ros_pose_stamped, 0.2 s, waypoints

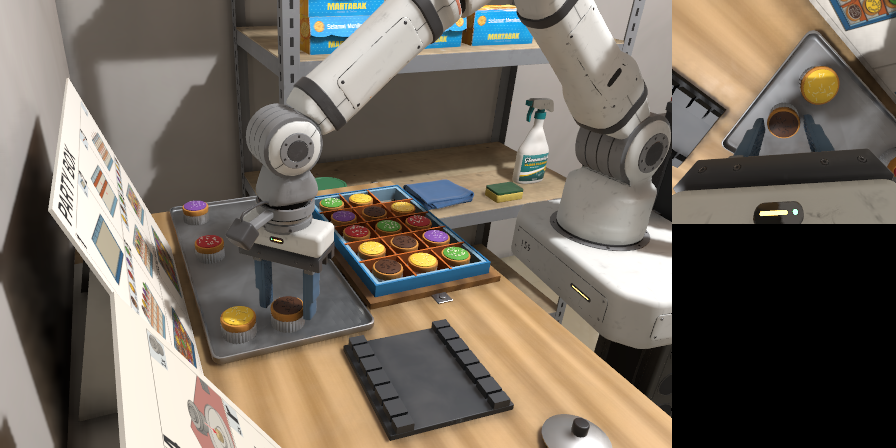R 648 125 816, 0 0 -100, 78 -63 0, 53. Base. Camera 760 723 1250, -25 -85 -46, -96 27 2
pose: {position: {x: 0.6479, y: 0.1251, z: 0.8156}, orientation: {x: 0.902, y: 0.433, z: -0.003, w: 0.001}}
gripper: {position: 0.0531}
base: {forward: 0.0000, left: 0.0000, turn_left: 0.000}

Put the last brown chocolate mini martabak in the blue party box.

pose: {position: {x: 0.6484, y: 0.1249, z: 0.8158}, orientation: {x: 0.902, y: 0.433, z: -0.002, w: 0.001}}
gripper: {position: 0.0421}
